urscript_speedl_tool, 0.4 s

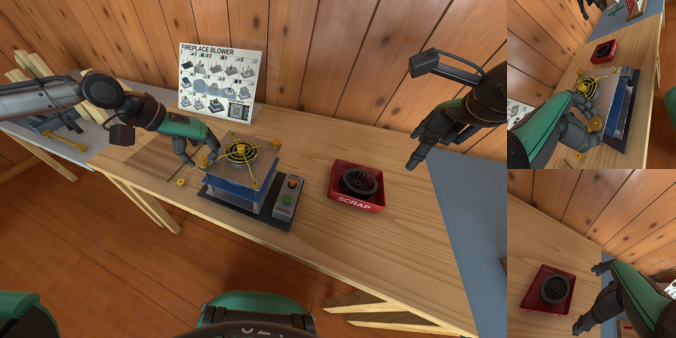R 348 250 270, 0 100 0, 63 0 78, 96, tips 15 -12 123, 23 106 124, 6 106 126, -10 40 66, -22 39 60. L -137 311 301, 0 100 1, -92 1 -39, 33, tips 15 -23 124, 24 -71 126, 6 -71 126, -10 -40 64, -21 -39 58. Base. Head 4 41. Camera 478, -1 76 65, 100 1 0

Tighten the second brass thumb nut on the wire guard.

speedl(in_tool([0.000, 0.000, 0.000, 0.00, 0.00, 0.00]), a=5) # right
rq_move(0) # right
set_thumb([0.000, 0.000, 0.000]) # right
set_index([0.000, 0.000, 0.000]) # right
set_middle([0.000, 0.000, 0.000]) # right
set_ring([0.000, 0.000, 0.000]) # right
set_little([0.000, 0.000, 0.000]) # right
speedl(in_tool([0.001, -0.002, -0.002, 0.01, 0.01, -1.30]), a=5) # left
rq_move(167) # left
set_thumb([0.000, 0.000, 0.000]) # left
set_index([0.000, 0.000, 0.000]) # left
set_middle([0.000, 0.000, 0.000]) # left
set_ring([0.001, 0.000, 0.002]) # left
set_little([-0.001, 0.001, 0.002]) # left
set_base([0.000, 0.000, 0.000])
set_head([0.00, 0.00])
